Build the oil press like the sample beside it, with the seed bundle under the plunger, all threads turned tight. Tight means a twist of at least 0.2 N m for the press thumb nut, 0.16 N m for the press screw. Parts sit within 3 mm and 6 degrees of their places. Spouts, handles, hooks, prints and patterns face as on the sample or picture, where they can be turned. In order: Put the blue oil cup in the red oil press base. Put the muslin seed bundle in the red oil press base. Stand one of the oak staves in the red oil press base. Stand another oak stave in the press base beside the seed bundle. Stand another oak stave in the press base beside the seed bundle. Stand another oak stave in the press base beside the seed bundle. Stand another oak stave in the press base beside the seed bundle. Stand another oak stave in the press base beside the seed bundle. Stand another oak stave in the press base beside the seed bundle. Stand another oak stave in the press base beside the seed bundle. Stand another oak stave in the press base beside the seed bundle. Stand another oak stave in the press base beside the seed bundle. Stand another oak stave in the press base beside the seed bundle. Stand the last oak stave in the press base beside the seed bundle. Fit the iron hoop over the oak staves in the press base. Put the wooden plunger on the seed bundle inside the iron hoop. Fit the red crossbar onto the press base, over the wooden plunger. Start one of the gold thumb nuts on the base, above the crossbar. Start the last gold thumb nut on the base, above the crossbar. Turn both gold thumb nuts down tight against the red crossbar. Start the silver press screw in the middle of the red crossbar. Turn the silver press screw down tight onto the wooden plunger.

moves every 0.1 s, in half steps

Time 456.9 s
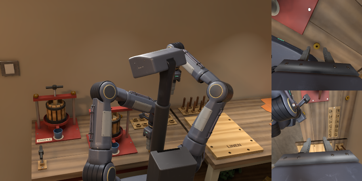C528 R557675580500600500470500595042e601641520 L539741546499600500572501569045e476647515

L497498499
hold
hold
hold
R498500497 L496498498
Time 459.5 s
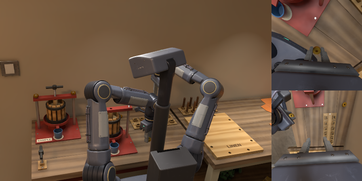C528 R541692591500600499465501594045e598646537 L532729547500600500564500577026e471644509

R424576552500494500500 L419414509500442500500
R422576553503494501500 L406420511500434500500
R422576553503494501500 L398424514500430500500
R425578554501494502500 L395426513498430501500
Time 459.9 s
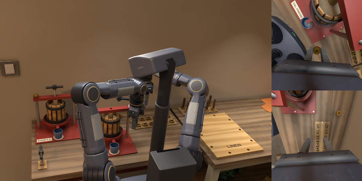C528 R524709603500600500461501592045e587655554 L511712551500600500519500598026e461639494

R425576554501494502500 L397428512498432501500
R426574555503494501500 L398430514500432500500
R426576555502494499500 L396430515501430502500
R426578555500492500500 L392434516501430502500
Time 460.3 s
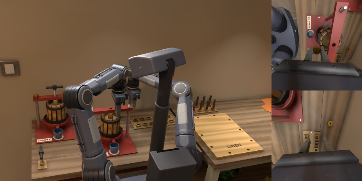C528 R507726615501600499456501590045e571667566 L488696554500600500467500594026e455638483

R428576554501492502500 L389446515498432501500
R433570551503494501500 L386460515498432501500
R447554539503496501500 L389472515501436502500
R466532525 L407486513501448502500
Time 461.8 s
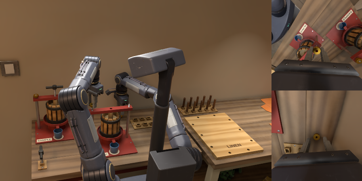C528 R493741626500600500452500588045e550684572 L458692559500600500420500560026e451638480

L503500498
R502498499
hold
L502500499
L503506498
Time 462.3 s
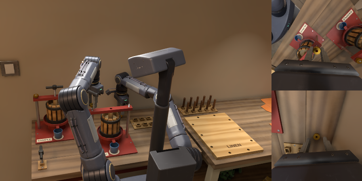C528 R493741626500600500452500588045e550684572 L458692559500600500420500560026e451638480

L502514496
L501520497
L502518499
hold
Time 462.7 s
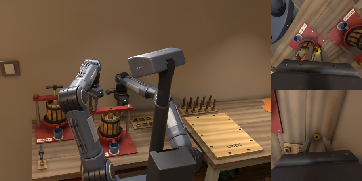C528 R493741626500600500452500588045e550684572 L458696558500600500420500560026e451638480

hold
R502516499
R501532497
R502540496e510520510
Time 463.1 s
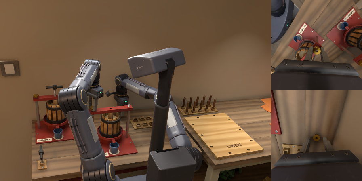C528 R493745626500600500452500588045e551686573 L458696558500600500420500560026e451638480

R502536496500500500460
R501522497500500500460
R502504499500500500460
R502498499500500500460
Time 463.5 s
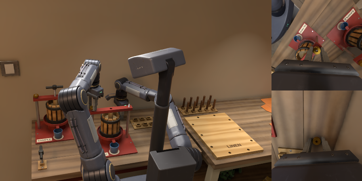C528 R493750626500600500452500588027e552688574 L458696558500600500420500560026e451639480

hold
R501498497
R501494497
R501480497
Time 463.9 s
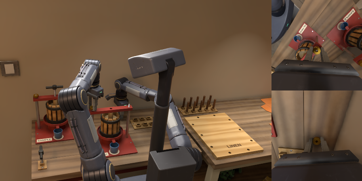C528 R493749626500600500452500588026e552688574 L458696558500600500420500560026e451639480

R502462496
R505440489501498502500
R507422478500490500500
R508410463500462500500
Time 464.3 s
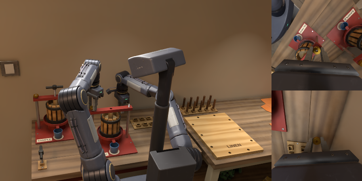C528 R494735623500600500446500584026e553682572 L458696558500600500420500560026e451639480

R512406446500432500500
R517408433500418500500
R519408424500412500500e546450478
R519412424499414498500e540460480
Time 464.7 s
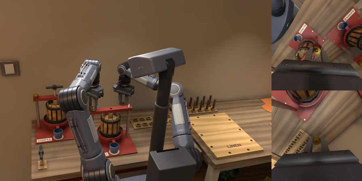C528 R497716608500600501407500537026e561670567 L458696558500600500420500560026e451638480

R519412424499414498500
R517412423498412501500
R519416422498414501500
R522424415499414498500
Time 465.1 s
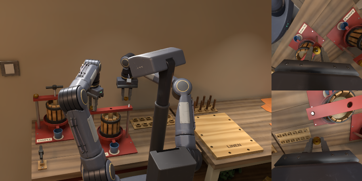C528 R501697592500600500404500473026e569661561 L458696558500600500420500560026e451638480

R522432408499414498500
R520454416498426501500e531482481
R519474424498438501500e531490489
R512502453500466500500
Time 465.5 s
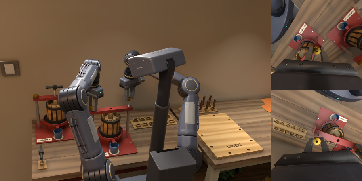C528 R505689574500600500430500429026e576656556 L458696558500600500420500560026e451638480

R506520477500488500500
R503518493
R502506499
hold
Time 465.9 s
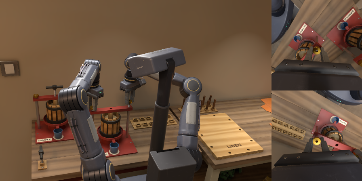C528 R505692573500600500431500427026e578656556 L458696558500600500420500560026e451638480

hold
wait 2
R502506499
R502512499
R502518499
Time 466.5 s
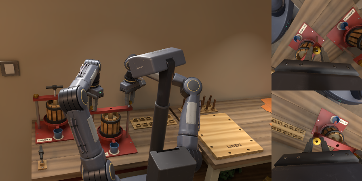C528 R505694573500600500431500428026e579656556 L458696558500600500420500560026e451638480

R501520497
R501512497
R502504499
hold
hold
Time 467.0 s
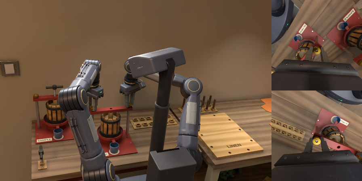C528 R505696573500600500431500428026e579657557 L458696558500600500420500560026e451638480

R502500499500548500500 L502502499500548500500
R502500499500596500500 L502502499500596500500
R502500499500612500500 L502502499500614500500
R502500499500614500500 L503502498500616500500
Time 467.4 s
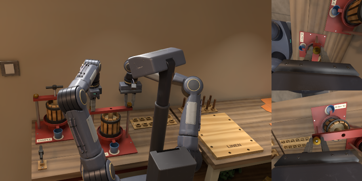C528 R505696573500600500401500486026e579653553 L458696559500600500474500597026e450639481

R502502499500618500500e496484481 L503502498500618500500
R502502499500614500500 L503502498500616500500
R502500499500614500500 L503502498500616500500
R502500499500616500500 L503502498500618500500e485506503
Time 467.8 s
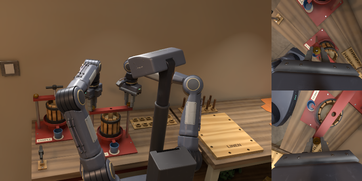C528 R505696573500600500425500566026e578649548 L458696559500600500556500583026e449639481

R502500499500616500500 L502502496500618500500
R502500499500616500500 L502502496500618500500
R502500499500614500500 L502502496500614500500
R502500499500616500500 L502502496500618500500
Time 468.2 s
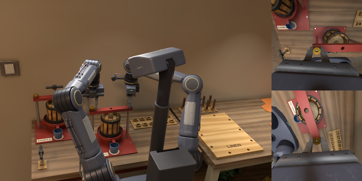C528 R505696573500600500502500600026e577646543 L458696559500600501599500511026e446640481

R502500499500614500500e495492486 L502502496498616501500
R502500499500618500500 L502502496498618501500
R502500499500616500500 L502502496497616499500
R502500499500616500500 L502502496499620498500
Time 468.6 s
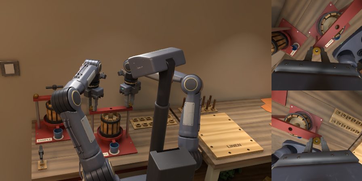C528 R505696573500600500578500563026e575643539 L459696559500600500573500431026e445641481

R502500499500614500500 L501502497500618500500
R502502499500616500500 L501502497500616500500
R502502499500614500500 L501502497500614500500
R502502499500616500500 L501502497500618500500
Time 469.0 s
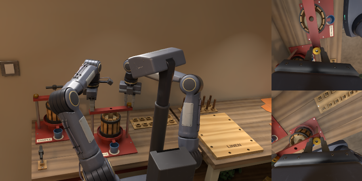C528 R505696573500600500600500492026e573641535 L459696559500600500505500400026e442642482

R502500499500614500500e494496492 L501502497500616500500e483512507
R502500499500612500500 L501502497500614500500
R502500499500592500500 L501502497500594500500
R502500499500568500500 L501502497500568500500
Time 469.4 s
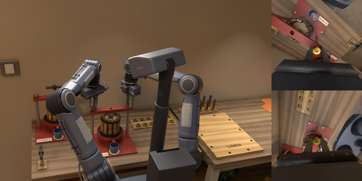C528 R505696573500600500560500420026e572640533 L459696559500600500428500430026e440644483

R502500499500536500500 L501502497500536500500
hold
hold
R502502499500500500511 L501502497500502500511
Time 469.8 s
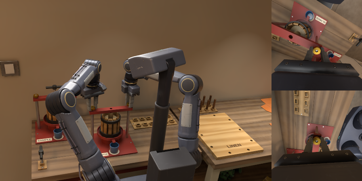C528 R505696573500600500552500415026e572640532 L459696559500600500422500438026e439644483

hold
hold
hold
L502498499
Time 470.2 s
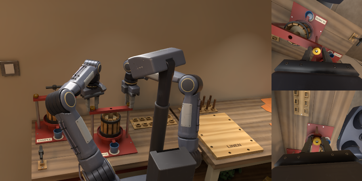C528 R505697574500600500552500414037e572640532 L458697558500600500421500438037e439644483

R502498496
R502498496500492500500 L502498499501490502500
R501498497500450500500 L502498499500450500500
R502498499500406500500 L502498499500408500500
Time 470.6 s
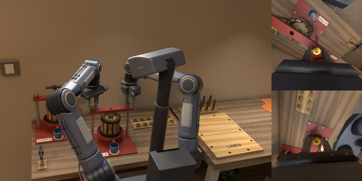C528 R505697573500600500572500430037e572640533 L458697559500600500440500420037e440644483

R502498499500386500500 L502498499500386500500
R502498499500384500500 L502498496500382500500
R501498497500382500500 L501498497500382500500
R502498499500380500500 L502498499500380500500
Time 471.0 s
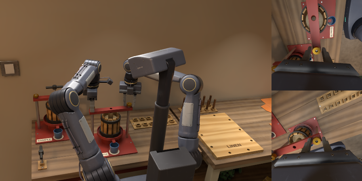C528 R505696573500600500599500511037e574642536 L458697558500600500523500403037e443642482

R502500499500382500500e510512522 L502498499500382500500
R502500499500382500500 L502498499500382500500
R501500497500384500500 L502498499500384500500
R501498497500382500500 L502498499500382500500
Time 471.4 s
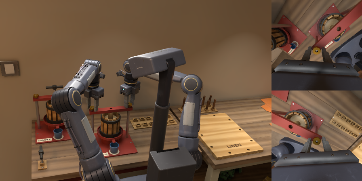C528 R505696573500600500563500577037e575644540 L459696559500600500584500446037e445641481

R503498498500380500500 L501498497500382500500
R502498499500382500500 L501498497500384500500
R502500499500382500500 L503500498500382500500
R501500497500382500500e508516526 L503500498500380500500
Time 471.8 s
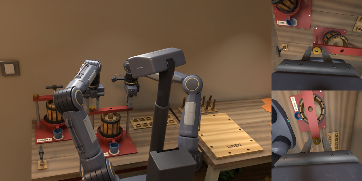C528 R505696573500600500469500595037e577646543 L459696559500600500591500542037e447640481

R501498497500384500500 L502498499500382500500
R502498499500380500500 L501498497500380500500
R502498499500380500500 L501498497500382500500
R501498497500382500500 L502498499500382500500
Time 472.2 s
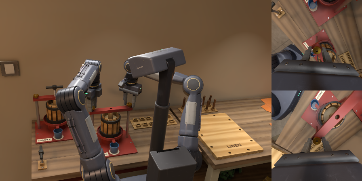C528 R505696573500600500406500535037e578650548 L459696558500600500524500597037e449639481

R501500497500384500500 L502498499500382500500
R502500499500384500500e505524528 L502500499500384500500
R502498499500382500500 L501498497500384500500
R502498499498386501500 L501498497500386500500
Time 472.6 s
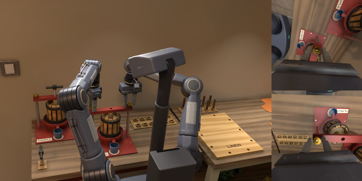C528 R505696573500600500409500459037e579654554 L459696559500600499449500586037e451639481

R501498497500408500500 L501498497501408502500e500500500
R501500497500434500463 L502500499501432502463
R501500497500464500500 L502500499500462500500
L502498499
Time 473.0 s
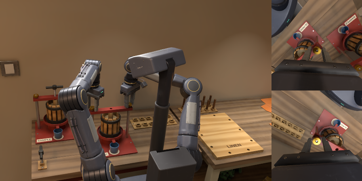C528 R505696573500600500441500419037e579657557 L459696559500600500413500549037e451638481

hold
R501498497500500500500
hold
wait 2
R502498499500550500500 L502500496500548500500
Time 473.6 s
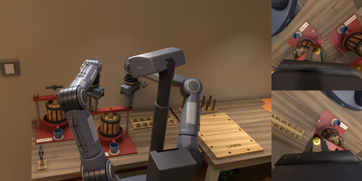C528 R505696573500600500441500419024e579657557 L459696559500600500413500549026e451638481

R502498499500598500500e500484483 L502500496500598500500
R502498499500614500500 L502500496500616500500
R502498499500618500500 L502500496500618500500
R502498499500616500500 L502500496500616500500
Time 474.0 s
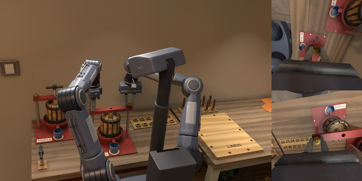C528 R505696573500600500401500486024e579653552 L459696559500600500473500596026e450639481

R502498499500616500500 L501500497500618500500
R502498499500618500500 L501500497500620500500
R502498499502620499500e495486482 L501500497500620500500
R502498499500618500500 L501500497500618500500
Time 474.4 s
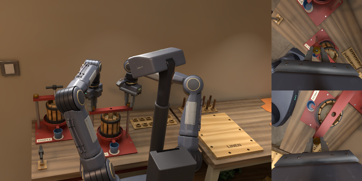C528 R505696573500600500418500558024e578649547 L459696559500600500548500588026e448639481

R502498499500618500500 L502500499500618500500
R503498498500618500500 L502500499500618500500
R503498498500618500500 L502500499500618500500
R503498498499618498500 L503500498500618500500
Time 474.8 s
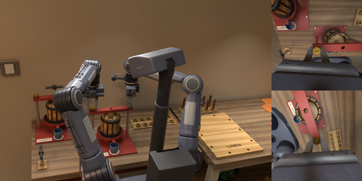C528 R505696573499600500504500600024e577645542 L458696558500600500600500508026e446640481

R503498498499618498500 L503500498500618500500
R503498498500616500500 L503500498500618500500e486510507
R503498498500616500500 L503500498500616500500
R503498498499618498500 L503500498500618500500
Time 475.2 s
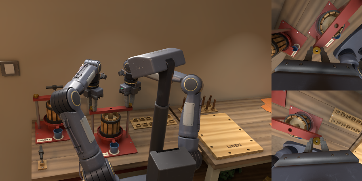C528 R505696573500600500580500560024e575643538 L458696559500600500570500428026e444642481

R502498496500616500500 L503500498500618500500
R502498496500616500500e494494492 L503500498500618500500
R502498496500618500500 L503500498500618500500
R502498496500620500500 L503500498500618500500
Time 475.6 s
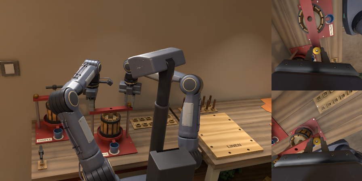C528 R505696573500600500597500477024e574641535 L458696559500600500489500401026e442642482

R502498496500618500500 L503500498500618500500
R501498497500616500500 L503500498500616500500
R501498497500612500500 L503500498500612500500
R501498497500590500500 L503500498500592500500e483510507
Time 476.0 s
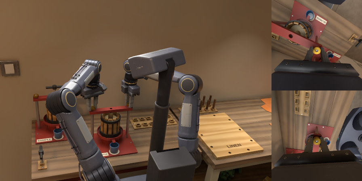C528 R505696573500600500545500411024e572640531 L458696559500600500417500444026e439644483

R501498497500566500500 L502500496500566500500
R501498497500536500500 L502500496500536500500
hold
L502500496500502500500
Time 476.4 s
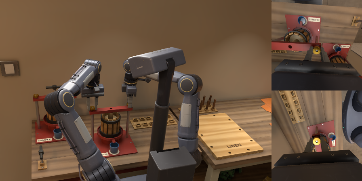C528 R505696573500600500515500401024e571639530 L458696559500600500404500473026e438645483

hold
R501498497500500500513 L502500496500500500512
hold
hold
hold
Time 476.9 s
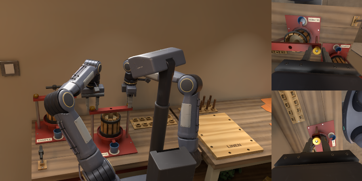C528 R505696573500600500515500401031e571639530 L459697558500600500404500474035e438645483

hold
L502498499
R503500501500492500500 L502498499500492500500
R504500499500452500500 L502498499500454500500
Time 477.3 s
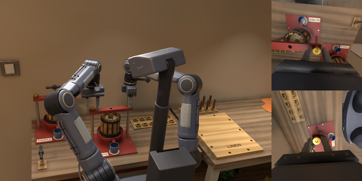C528 R505696573500600500523500403037e571639530 L458697558500600500406500467038e438645483

R503500498500408500500 L502498499500412500500
R501498497500388500500 L503498498500396500500
R502498499500382500500 L502498499500392500500
R502498499500384500500 L502498499500392500500
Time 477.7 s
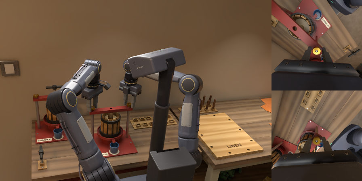C528 R505696573500600500587500451037e572640533 L459697558500600500456500410038e440643482

R502500499500384500500e510510522 L502498499500392500500
R501500497498384501500 L501498497500392500500
R502498499498384501500 L501500497498392501500
R502498499500382500500 L502500499498390501500
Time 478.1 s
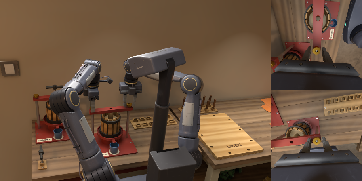C528 R505696573500600500597500525037e575642537 L459697558500600500526500403038e443642482

R502500499500382500500 L502498499500392500500
R501500497500384500500 L501498497501394502500
R501498497500384500500 L501498497500392500500
R502498499500384500500 L502498499500390500500
